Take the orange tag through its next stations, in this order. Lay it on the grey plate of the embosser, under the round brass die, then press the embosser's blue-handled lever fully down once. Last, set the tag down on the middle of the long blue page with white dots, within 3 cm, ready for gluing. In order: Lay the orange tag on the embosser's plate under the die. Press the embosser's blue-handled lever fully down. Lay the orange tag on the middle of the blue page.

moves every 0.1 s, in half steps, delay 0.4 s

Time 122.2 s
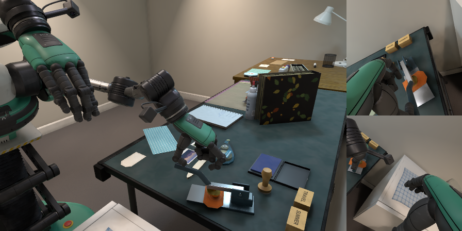C524 R451539352501600500580500440096t515488623i521606624m504606625r487607622l472604602e363523325 L513585370498600500404498527035t517488609i516421608m506456574r490460566l479461560e452562449

L522558498469496508500e496536532
L524558494469494508500
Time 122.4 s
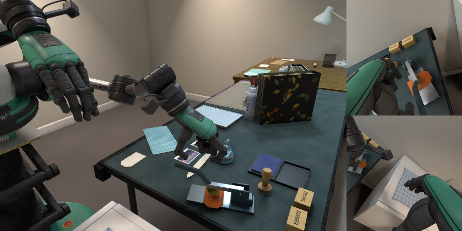C524 R451539352501600500580500440096t515488623i521606624m504606625r487607622l472604602e363523325 L514584373498600499404498527034t517487609i516421608m506456574r490460566l479461560e452563452

L521554490473494508500
L517548489478494506500
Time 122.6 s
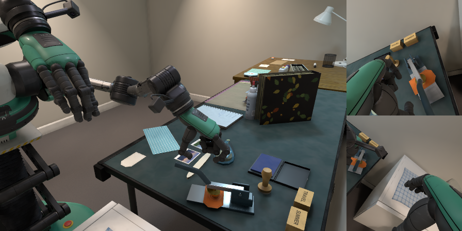C524 R451539352501600500580500440096t515488623i521606624m504606625r487607622l472604602e363523325 L517588374496600491403498526032t516485608i516421608m506456574r490460566l479461560e452567455

L511540487488494503500
L505532490494494500500
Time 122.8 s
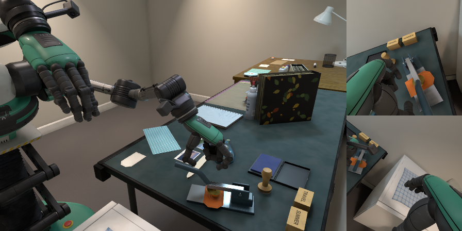C524 R451539352500600500580500440096t515488623i521606624m504606625r487607622l472604602e363523325 L519594374493598480403498525031t516485608i516421608m506456574r490460566l479461560e451570458

L502518494
hold
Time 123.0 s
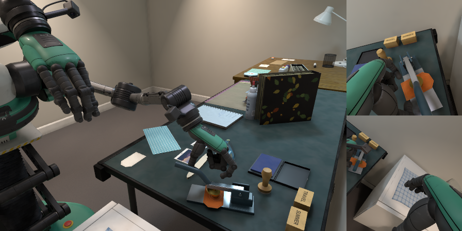C524 R451539352500600500580500440096t515488623i521606624m504606625r487607622l472604602e363523325 L521598373491596473403498523031t516485608i516421608m506456574r490460566l479461560e451572458

hold
hold
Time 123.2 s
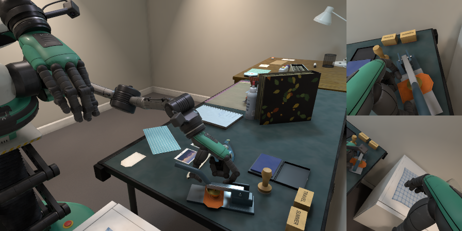C524 R451539352501600500580500440096t515488623i521606624m504606625r487607622l472604602e363523325 L522603371491594467402498521031t516485608i516421608m506456574r490460566l479461560e450575457

L500502500
L500504500
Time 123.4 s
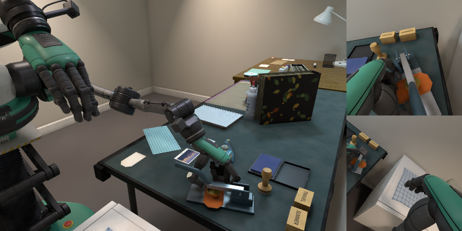C524 R451539352500600500580500440096t515488623i521606624m504606625r487607622l472604602e363523325 L523605370491594466402498520031t516485608i516421608m506456574r490460566l479461560e450575457

L498506500
L498506500
L500506500
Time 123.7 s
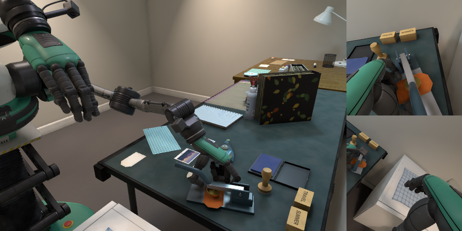C524 R451539352500600500580500440096t515488623i521606624m504606625r487607622l472604602e363523325 L523605370492594466402498520031t516485608i516421608m506456574r490460566l479461560e450575457

L500508500
L498510500
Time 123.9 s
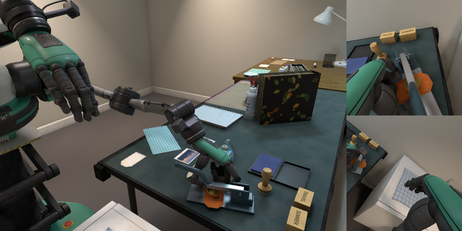C524 R451539352500600500580500440096t515488623i521606624m504606625r487607622l472604602e363523325 L523605370492594466402498520031t516485608i516421608m506456574r490460566l479461560e450575457

hold
hold
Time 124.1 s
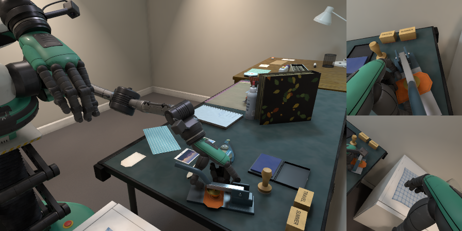C524 R451539352500600500580500440096t515488623i521606624m504606625r487607622l472604602e363523325 L523606370492594466402498520031t516485608i516421608m506456574r490460566l479461560e449575457

Lt499501501i499501501
hold
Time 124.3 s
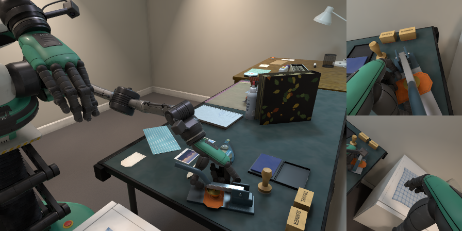C524 R451539352501600500580500440096t515488623i521606624m504606625r487607622l472604602e363523325 L523606370492594466402499520031t516485607i516421608m506456574r490460566l479461560e449576457

hold
Lt500496499i500505500
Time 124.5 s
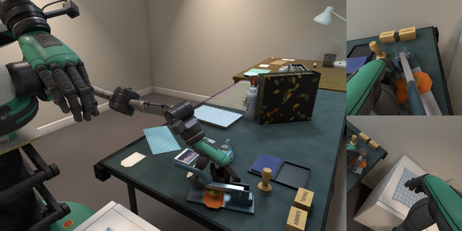C524 R451539352501600500580500440096t515488623i521606624m504606625r487607622l472604602e363523325 L523606370492594466402499520031t516485607i516421608m506456574r490460566l479461560e449576457

Lt500492499i501509498m500500499r500500499l500500499
Lt501483497i503516495m500500497r500500497l500500497
Lt502478493i504520492
Lt501481494i503517493m500500497r500500497l501500497
Lt501483495i502516494m500500497r500500497
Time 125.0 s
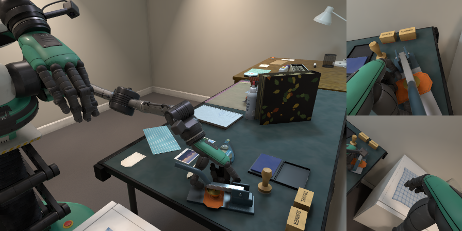C524 R451539352501600500580500440096t515488623i521606624m504606625r487607622l472604602e363523325 L523606370492594466402499520028t516483607i516424608m506456574r490460566l479461559e449576457

Lt500486496i501515495m500500497r500500497l501499498
Lt500487496i501514495m500500497r500500497l500500498
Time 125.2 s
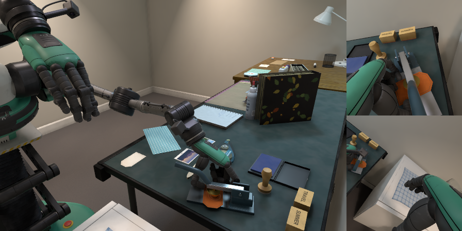C524 R451539352501600500580500440096t515488623i521606624m504606625r487607622l472604602e363523325 L523606370492594466402499520027t517482607i517425607m506456572r490460564l479461557e449576457

Lt500488496i501513496m500500497r500500497l500500498
L496504502t500489497i501512497m500500497l500500498
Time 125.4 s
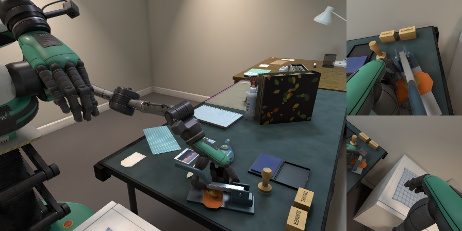C524 R451539352501600500580500440096t515488623i521606624m504606625r487607622l472604602e363523325 L522606370492594466402498520026t517481607i517424607m506456570r490460562l479461556e449576457

L490496507i502511497m500500497r499499498l500499498
L475492514t500490497
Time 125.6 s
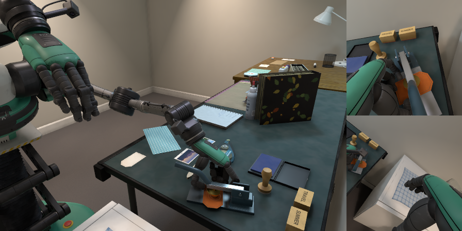C524 R451539352501600500580500440096t515488623i521606624m504606625r487607622l472604602e363523325 L522606370492594466402498520026t517481607i517424608m506456568r491460561l479461555e449576457

L457490521t499491497i501510497m500499498r500499499l500499499
L444484530t500491497r500499499l500499499
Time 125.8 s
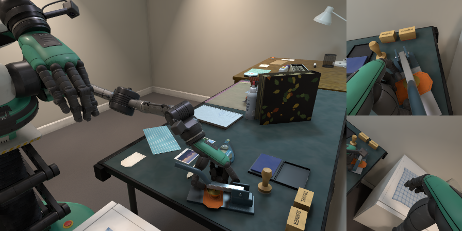C524 R451539352501600500580500440096t515488623i521606624m504606625r487607622l472604602e363523325 L522606370492594466402499520026t517481607i516424607m506456566r491460559l479461554e449576457

L437474539
L435470551r500498499
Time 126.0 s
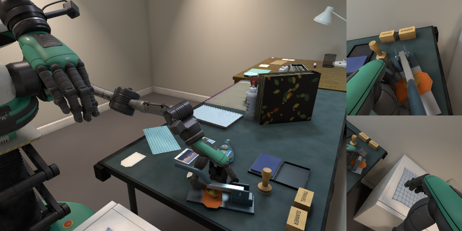C524 R451539352500600501580500440096t515488623i521606624m504606625r487607622l472604602e363523325 L521606371492594467402498520026t517481607i517424608m506456564r490460558l479460552e449577460

L441470566
L450478584500502502500e487484597
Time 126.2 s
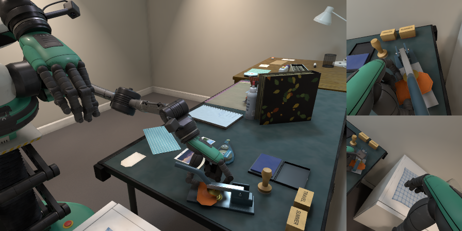C524 R451539352500600501580500440096t515488623i521606624m504606625r487607622l472604602e363523325 L516605373492594467402499520027t517481607i516424608m506455563r490459557l479459552e449578466

L461488597500504502500
L467496605500506502500
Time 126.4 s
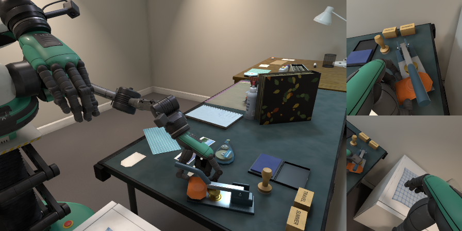C524 R451539352500600501580500440096t515488623i521606624m504606625r487607622l472604602e363523325 L509602378493594466402499519027t517481607i516424608m506455563r490459557l478459551e448579473

L472498606
L472498608500504502500
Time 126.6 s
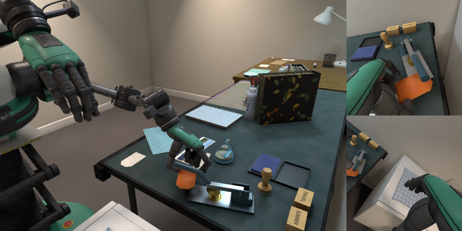C524 R451539352500600501580500440096t515488623i521606624m504606625r487607622l472604602e363523325 L503599385493594466402499520027t517481607i516424608m506455563r490458556l478459551e446578483

L472498608500504502500
L470498606500504502500
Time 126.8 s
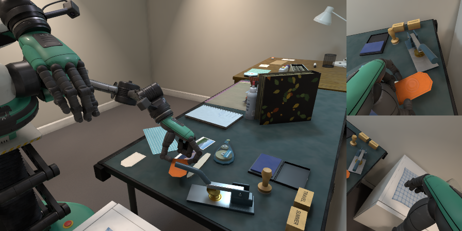C524 R451539352500600501580500440096t515488623i521606624m504606625r487607622l472604602e363523325 L500599393493594467402500520027t517481607i516424608m506455563r490457556l478459551e445576489

L469496604500506502500e435326571
L471500602500506502500e427332545
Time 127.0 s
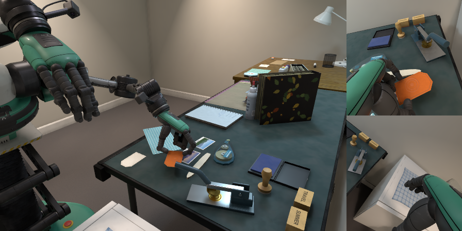C524 R451539352500600501580500440096t515488623i521606624m504606625r487607622l472604602e363523325 L497599403492594467402500522027t517481607i516424608m506455563r490457556l478459551e441572501

L475504602e426364525
L476514590500502502500
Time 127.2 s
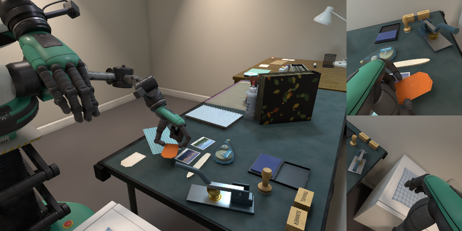C524 R451539352500600501580500440096t515488623i521606624m504606625r487607622l472604602e363523325 L493599417492594467403500524027t517481607i516424608m506455563r490457556l478459551e432554518

L481522574
L486532555
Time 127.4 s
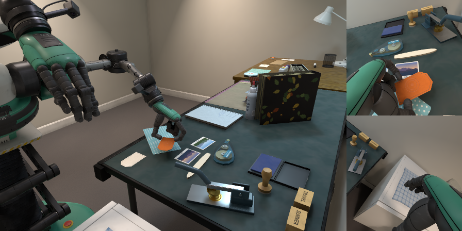C524 R451539352500600501580500440096t515488623i521606624m504606625r487607622l472604602e363523325 L490599425491594467403499525027t517481607i516424608m506455563r490457556l478459551e429544521

L491532537
L494524523
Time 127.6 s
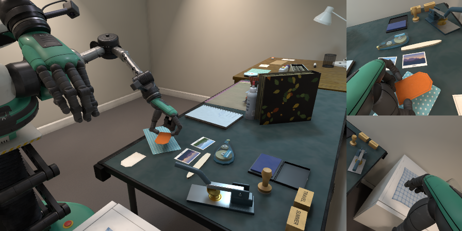C524 R451539352500600501580500440096t515488623i521606624m504606625r487607622l472604602e363523325 L487600435490594467404499526027t517481607i516424608m506455563r490457556l478459551e421529524

hold
hold
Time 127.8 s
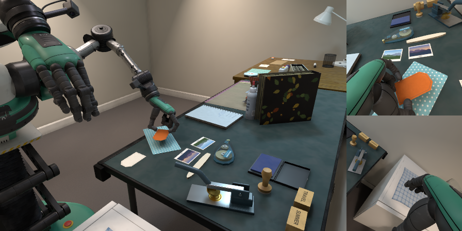C524 R451539352500600501580500440096t515488623i521606624m504606625r487607622l472604602e363523325 L485602443490594467404499527027t517481607i516424608m506455563r490457556l478459551e416522524

hold
L500482496t499491498l500499500
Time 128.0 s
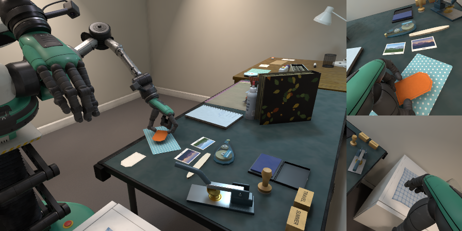C524 R451539352500600500580500440096t515488623i521606624m504606625r487607622l472604602e363523325 L484605447489594467404499527027t517481607i516424608m506455563r490457556l478459551e414521524

L503464488
L508456469
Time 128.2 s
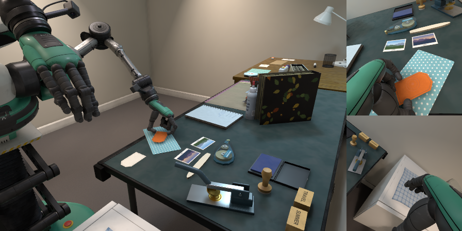C524 R451539352500600500580500440096t515488623i521606624m504606625r487607622l472604602e363523325 L483607449489594467404498527027t517481607i516424608m506455563r490457556l478459551e414521524

L510464447
L515480423
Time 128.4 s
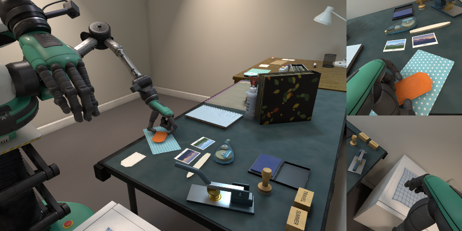C524 R451539352500600500580500440096t515488623i521606624m504606625r487607622l472604602e363523325 L483607449489594468404498527027t517481607i516424608m506455563r490457556l478459551e414521524

L519494404t500491497i501508497
L521500398t500492497
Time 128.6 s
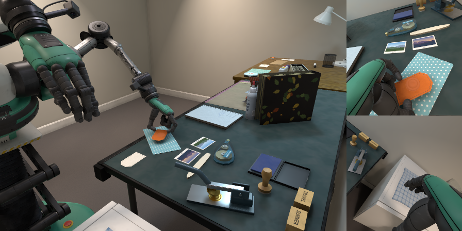C524 R451539352500600500580500440096t515488623i521606624m504606625r487607622l472604602e363523325 L484603448489594468404498527027t516482607i516425608m506455563r490457556l478458551e413520524

L523498400
L523498400e564680439
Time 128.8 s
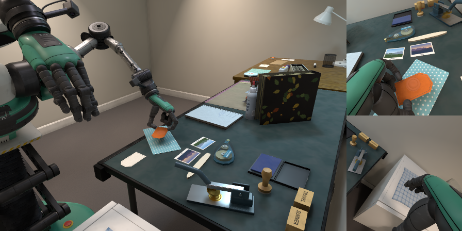C524 R451539352501600500580500440096t515488623i521606624m504606625r487607622l472604602e363523325 L485599443489594468404498527027t516482607i516425608m506455563r490457556l478458551e415522524

L521500398t500491498i502510497e556660412
L518500392t500491497
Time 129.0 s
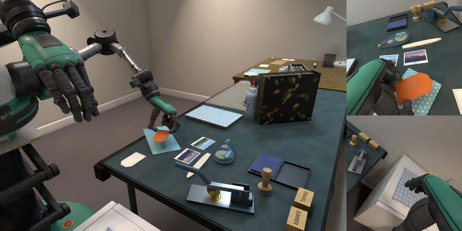C524 R451539352500600500580500440096t515488623i521606624m504606625r487607622l472604602e363523325 L487598430489594468404498527027t516482607i516425608m506455563r490457556l478458551e426538522

L518502394
L517506401
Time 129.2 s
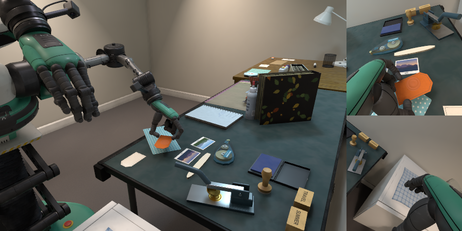C524 R451539352501600500580500440096t515488623i521606624m504606625r487607622l472604602e363523325 L490598420489594468404498527027t516481607i516424608m506455563r490457556l478458551e433557516

L514512413
L511514433
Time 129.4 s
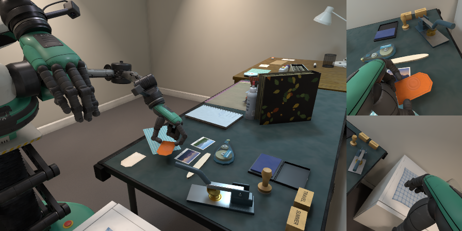C524 R451539352500600500580500440096t515488623i521606624m504606625r487607622l472604602e363523325 L493598410488594467404497527027t516481607i517424608m506455563r490457556l478458551e439571505

L507512455500502496500
L504506478
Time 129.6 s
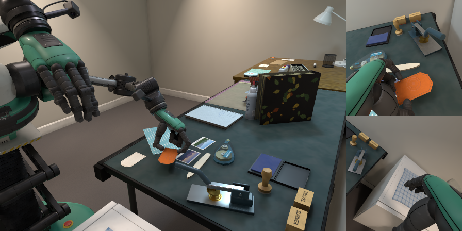C524 R451539352500600500580500440096t515488623i521606624m504606625r487607622l472604602e363523325 L495599399488594467404497527027t516481607i517424608m506455563r490457556l478458551e443577494

L501502492500500498500
hold
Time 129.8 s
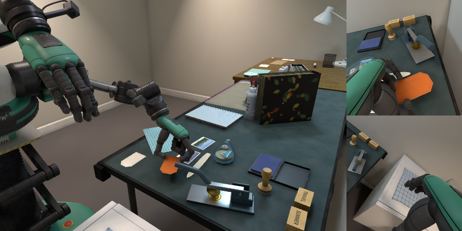C524 R451539352500600500580500440096t515488623i521606624m504606625r487607622l472604602e363523325 L496600390488594468404497527027t516481607i517424608m506455563r490457556l478458551e445580486

hold
L515502489500498500500
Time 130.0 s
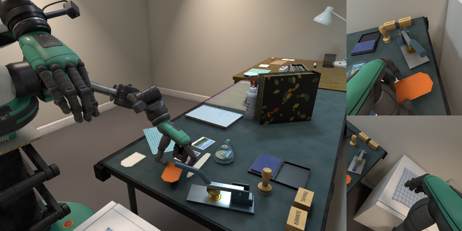C524 R451539352500600500580500440096t515488623i521606624m504606625r487607622l472604602e363523325 L497601386489594468404498528027t516481607i517424608m506455563r490457556l478458551e445581483

L532504476
L548508465500496500500
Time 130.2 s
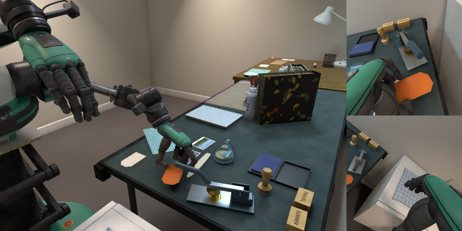C524 R451539352500600500580500440096t515488623i521606624m504606625r487607622l472604602e363523325 L498601386489594468404498527027t516481607i517424608m506455563r490457556l478458551e445581483

L555510460500494498500
L557508460500494498500
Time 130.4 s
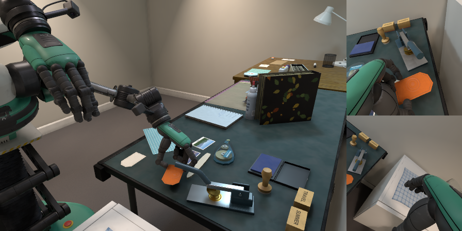C524 R451539352500600500580500440096t515488623i521606624m504606625r487607622l472604602e363523325 L498602386489594468404498527027t516481607i517424608m506455563r490457556l478458551e445581482

L557506462
L554506468
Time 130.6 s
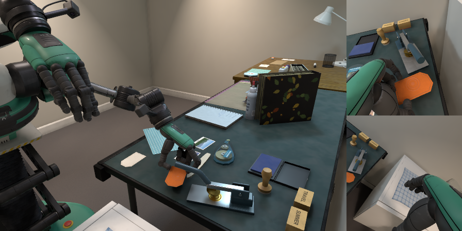C524 R451539352500600500580500440096t515488623i521606624m504606625r487607622l472604602e363523325 L501602384489594468404498526027t516481607i517424608m506455563r490457556l478458551e446581479

L550504472500498498500
L544502477
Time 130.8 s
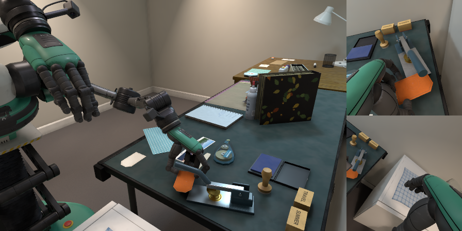C524 R451539352500600500580500440096t515488623i521606624m504606625r487607622l472604602e363523325 L508603378490594467403498524027t516481607i517424608m506455563r490457556l478458551e447581470

L535500481
L521500490
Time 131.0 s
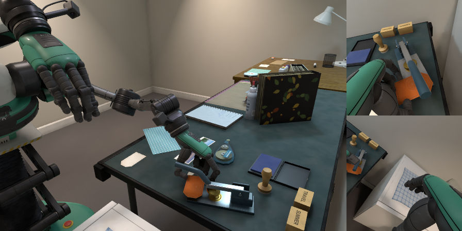C524 R451539352500600500580500440096t515488623i521606624m504606625r487607622l472604602e363523325 L513604376490594468403498523027t516481607i517424608m506455563r490457556l478458551e448580466

hold
hold
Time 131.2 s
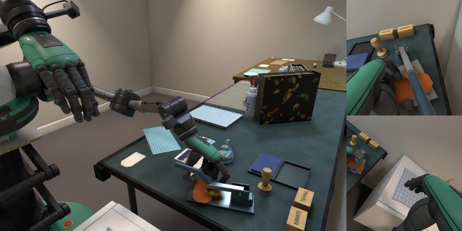C524 R451539352500600500580500440096t515488623i521606624m504606625r487607622l472604602e363523325 L518605373490594468403498523027t516481607i517424608m506455563r490457556l478458551e449578461

hold
hold
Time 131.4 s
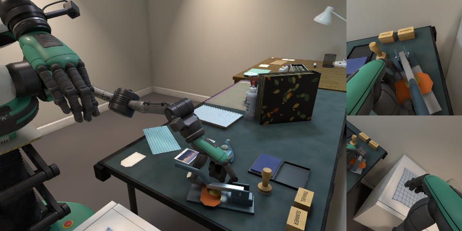C524 R451539352500600500580500440096t515488623i521606624m504606625r487607622l472604602e363523325 L522605371490594467403498523027t516481607i517424608m506455563r490457556l478458551e449577456

L500502500t501492498
L500506500
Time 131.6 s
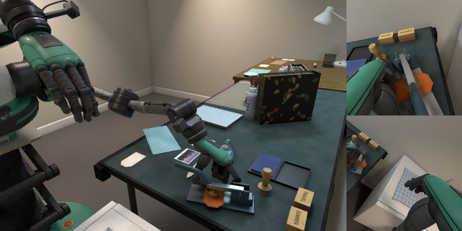C524 R451539352500600500580500440096t515488623i521606624m504606625r487607622l472604602e363523325 L523605370490594467403498523027t516481607i517424608m506455563r490457556l478458551e449576455

L500508500
L500508500
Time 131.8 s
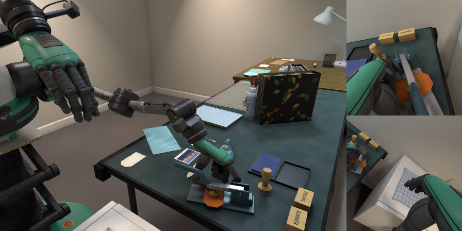C524 R451539352500600500580500440096t515488623i521606624m504606625r487607622l472604602e363523325 L523605370491594467403498523027t516481607i517424608m506455563r490457556l478458551e449576455

L498508500
L498498500t500492498i500507497
